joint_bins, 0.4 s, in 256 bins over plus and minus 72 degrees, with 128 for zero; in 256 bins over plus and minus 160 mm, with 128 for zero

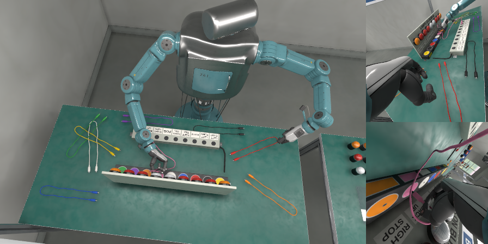R joints 38 41 -50 77 111 -16 -157, 626 -221 92, 97 4 -24, -10 96 -26, 0, tips 18 39 107, 19 50 108, 7 46 62. L joints -12 73 17 104 105 -69 -32, 372 400 189, -17 -20 -97, -76 65 0, 10, tips 18 -29 106, 18 -65 108, 6 -43 74. Torso joints 353. Base. Camera 853 -107 1293, -42 -2 -91, -11 99 3

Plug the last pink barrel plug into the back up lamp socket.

126 125 132 124 129 126 122 0 128 128 128 128 128 128 128 128 128 128 128 127 128 128 128 128 25 128 128 128 128 128 128 128 128 128 128 128 128 128
